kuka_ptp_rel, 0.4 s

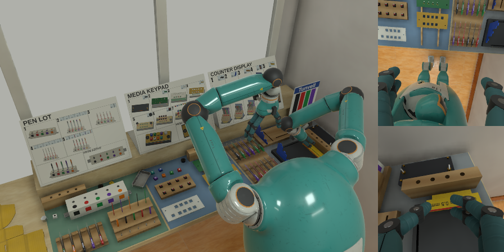R joints 100 74 -117 109 -116 89 70, 420 -478 79, -1 -72 -70, -99 10 -9, 30, tips 0 -24 145, 12 23 146, -12 23 146. L joints 127 32 -59 99 -61 103 13, 299 -57 392, 0 0 -100, 0 -100 0, 126, tips 0 75 145, 12 -74 147, -12 -74 147. Torso joints 461. Base. Camera -497 682 1259, 69 -36 -63, -46 -89 0

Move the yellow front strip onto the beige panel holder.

R: PTP_REL {A1 -0.70, A2 -0.45, A3 -3.62, A4 2.68, A5 -3.96, A6 3.22, A7 -5.08}
